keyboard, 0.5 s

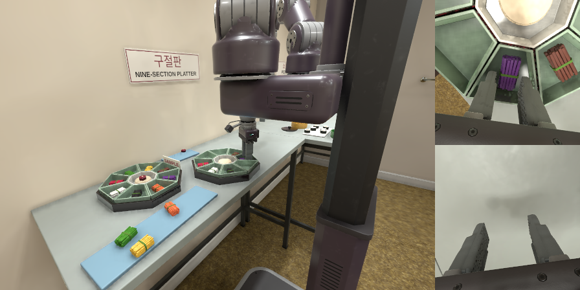R 244 218 1035, 0 100 1, -54 1 -84, 55. L 118 327 789, 0 100 1, -21 -1 98, 32. Base. Camera 372, -1 33 94, 100 4 0

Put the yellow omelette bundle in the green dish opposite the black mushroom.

L> a46 r27 s68 q7
